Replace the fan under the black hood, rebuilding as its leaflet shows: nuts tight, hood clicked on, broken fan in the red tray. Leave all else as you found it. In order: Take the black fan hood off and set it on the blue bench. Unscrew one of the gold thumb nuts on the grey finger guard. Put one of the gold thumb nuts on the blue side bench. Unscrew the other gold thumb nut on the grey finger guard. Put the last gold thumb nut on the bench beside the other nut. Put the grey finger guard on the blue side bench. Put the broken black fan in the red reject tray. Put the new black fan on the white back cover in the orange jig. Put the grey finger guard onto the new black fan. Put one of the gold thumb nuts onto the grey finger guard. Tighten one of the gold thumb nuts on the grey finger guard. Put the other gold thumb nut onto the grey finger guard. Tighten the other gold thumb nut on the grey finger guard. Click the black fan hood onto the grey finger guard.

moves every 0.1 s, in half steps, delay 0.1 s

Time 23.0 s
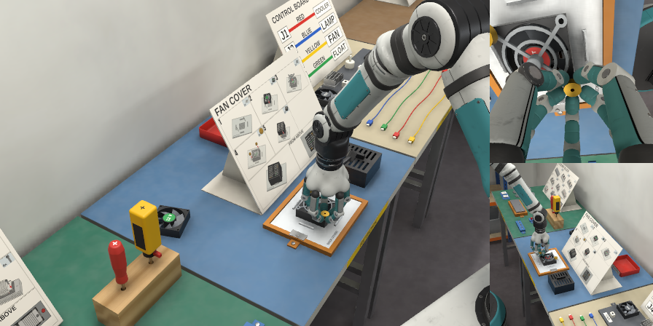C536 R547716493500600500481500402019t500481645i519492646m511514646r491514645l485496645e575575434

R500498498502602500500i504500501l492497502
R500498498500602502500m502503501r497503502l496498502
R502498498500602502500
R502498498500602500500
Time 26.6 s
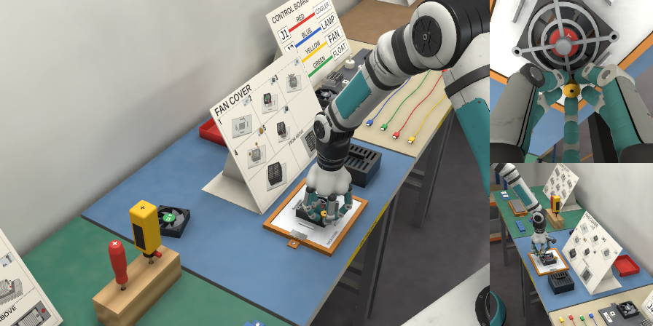C536 R547716493500600500567500425020t500483647i518494647m511514647r489515647l482494647e576575433

R502498498500416500500t500501499i498500499m499500499r501499499l501501499
R502500498500400500500t500506496i492502495m496494495r505494495l508503495
R502500498500398500500t500512493i486504491m492487491r509487491l515505491
R500498498500398500500t500514492i482503489m491485490r511485489l518506489
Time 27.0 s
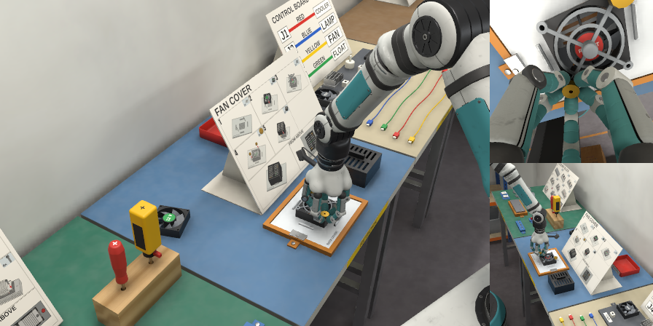C536 R548716493500600500599500486015t500484646i516498645m509512645r490513645l485495646e576575434

R500496498500396500500t500512494i486499493m493490494r508489493l514505492
R502496498500396500500t500513493i484500491m492488492r509487491l516505490
R502496498500398500500t500514492i482501490m490486490r510485490l518505489
R502498498500398500500i481501489r510485489
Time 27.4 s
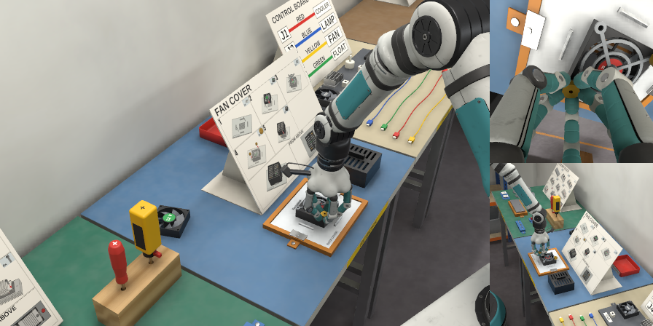C536 R548716493500600500585500553015t500484646i515497645m509512645r491513645l485496646e576575434

R502498498500398500500t500515491r509485489
R502496498500398500500
R502496498500398500500i481500489
R502496498500396500500
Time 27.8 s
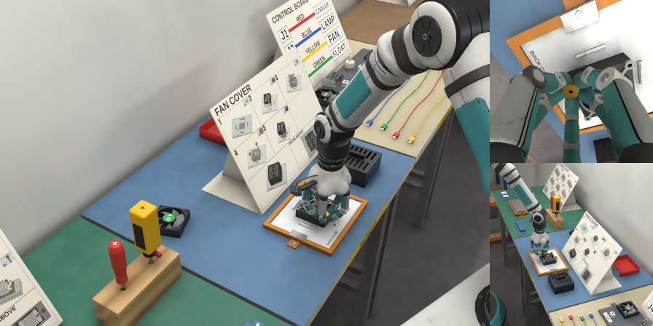C536 R547716493500600500513500599014t500484646i515497645m509511645r492513645l485496646e576575434

R502496498500396498500
R502496498500398498500
R502498498500398500500
R502498498500398500500
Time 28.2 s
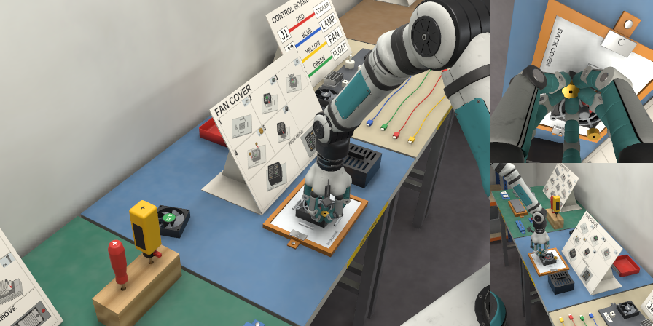C536 R547716493500600500439500579014t500484646i515496645m509511645r492513645l485496646e576575434

R502496498500398500500m489487490r508484489l519504488
R502496498500396500500
R504496499500396500500
R504496501500398500500
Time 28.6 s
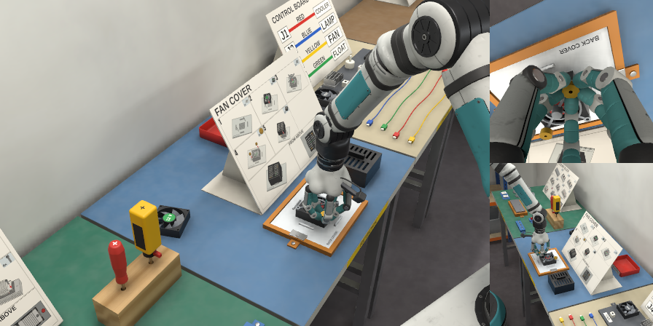C536 R547716493500600500402500521014t500484646i515496645m508512645r491513645l485495646e576575434

R502498500500398500500i482500490m491487491
R502496498502398500500
R502496498502398500500
R502498498500398500500
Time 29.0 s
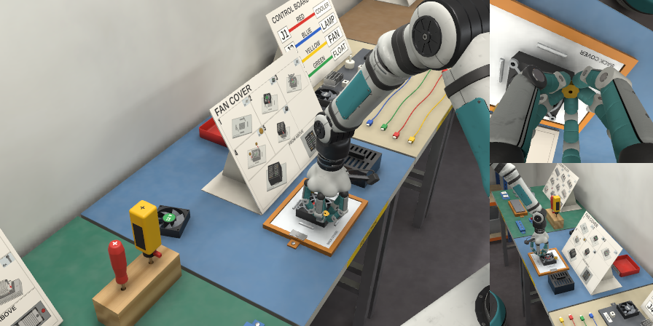C536 R548716493500600500421500438014t500484646i515496645m508511645r491512645l485495646e576575433

R502498500500398500500
R500496500500396500500
R500496498500396500500
R502498498500398500500
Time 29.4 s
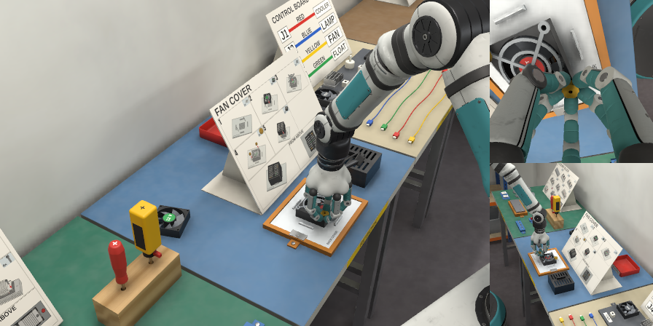C536 R548716493500600500489500401014t500484646i515496645m508511645r491512645l485495646e576575434

R502498498500426500500i482499490m491488491r509485490
R502496500500468500500
Rt500513492i485498492m493491493r507488492l517504489
Rt500511493i489500494m495493495r505490494l514503492
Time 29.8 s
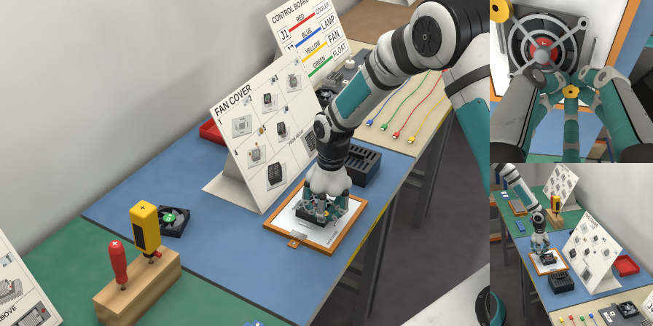C536 R548716493500600500523500403014t500484646i513492645m508512645r491512645l485495646e576575434

Ri491502495l513502492
Rt500506498i496501498m497496498r502495498l506501497
R500496498500502500500t500500501i499500500m499500500r500499500l500500501
R500496498500508500500i500499500m500501500r500500499l499500500
R502496498500512500500t500500499i500500499r500500499
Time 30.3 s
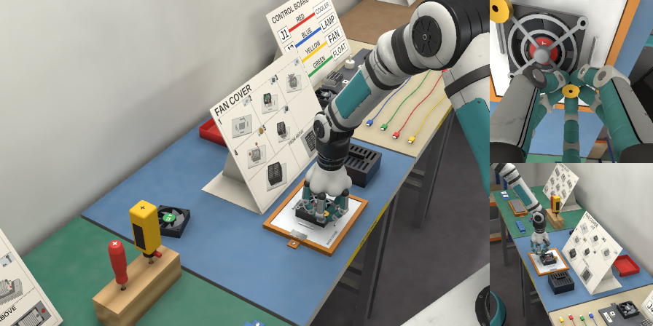C536 R547715493500600500521500402017t500483647i514492646m509513646r490514646l484495647e576575434

R502498498500536500500t500499499i501500499m500500499r500500499l500500499
R502498498500572502500m501501500r499501500l499499500
R502498498500596502500t500494499i505499500m503505500r497504500l495498499
R502498498500602500500t500494500i508500501m504507501r496505501l494497500
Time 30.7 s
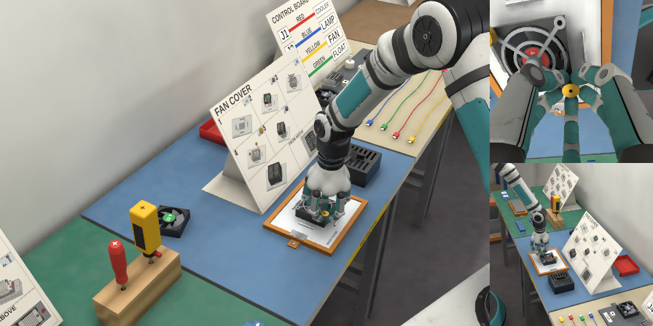C536 R548715493500600500481500402020t500482646i516491645m511514646r489515646l482495646e576575433

R500500500500602500500i507501501m503505501
R500500500500602500500i504501501
R502498498500602500500
R502498498500602500500
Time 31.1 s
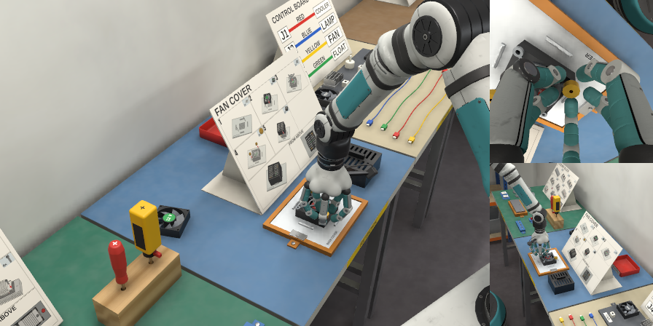C536 R548715493500600500412500452031t500476646i523492646m514519646r486519646l477492646e576575433

R502498498500604500500r500501500
R502498498500604500500
R500498498500602500500
R500498500500602500500
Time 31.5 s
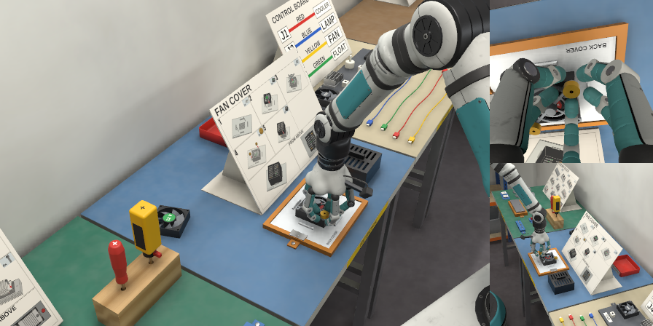C536 R548715493500600500402500520032t500476646i523492646m514519646r486520646l477492646e576575433

R502498500500602500500
R502498498500602502500
R502498498500602502500
R502498498500602500500
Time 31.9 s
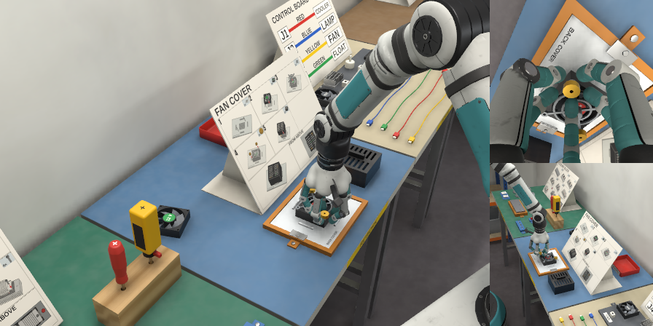C536 R547715493500600500445500583032t500476646i523492646m514519646r486520646l477492646e576575433

R502498498500602500500
R502498500500602500500
R502498500500604500500
R502500498500604500500
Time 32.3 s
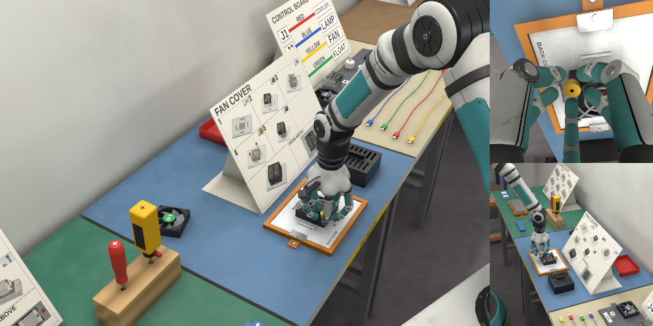C536 R548715493500600500520500598032t500476646i523492646m514519646r486520646l477492646e576575433

R500498498500602502500
R500498498502602502500
R502498500500602500500
R502498498500602500500
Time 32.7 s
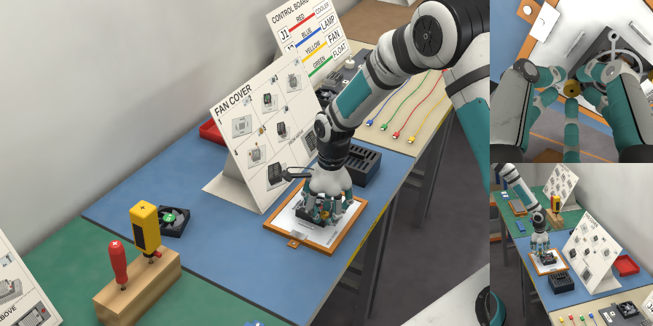C536 R547715493500600500589500546032t500476646i523492646m514519646r486520646l477492646e576575433

R502498498500602500500
R502498498500602500500
R502500500500602500500
R500498500500602500500
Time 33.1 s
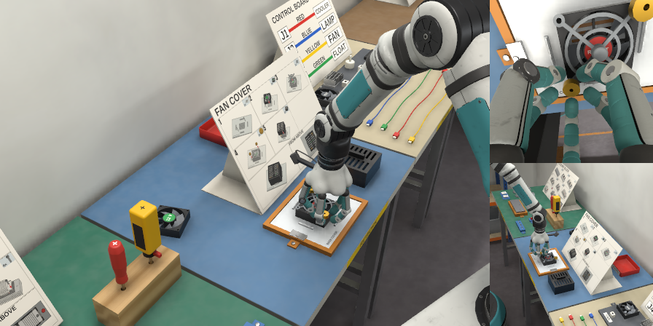C536 R548715493500600500598500479032t500476646i523492646m514519646r486520646l477492646e576575433

R500498498500602500500
R502498498500590500500
R502498498500550500500
hold
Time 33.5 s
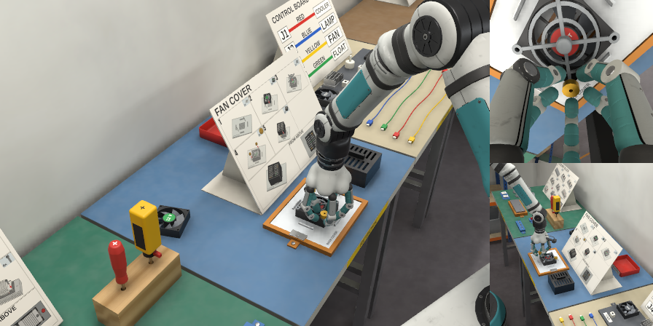C536 R548715493500600500562500422032t500476646i523492646m514519646r486520646l477492646e576575433

R500498500502502500500
hold
R502498498
Rt500502500i499501500m499498500r501498500l502501500
R502500498500496500500t500505500i495502500m497495500r503496500l505502500
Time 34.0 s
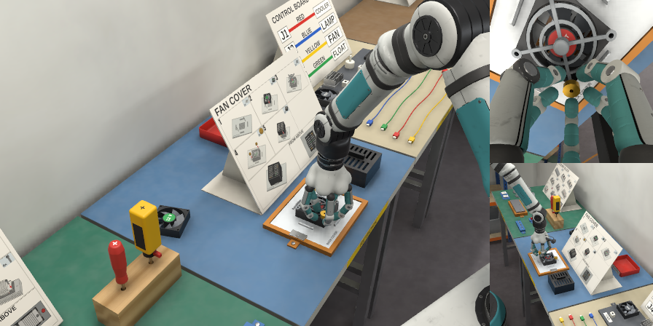C536 R547715493500600500560500420032t500476646i523492646m514519646r486520646l477492646e576575433

R500500498500494500500t500509500i492503500m495493500r505493500l508503500
R500500500500490500500t500505500i496502500m497496500r503496500l504502500
R502498500500476500500t500505500i495502500m497496500r503496500l505502500
R502498498500442500500t500501499i498501499m499498499r501499499l501500499
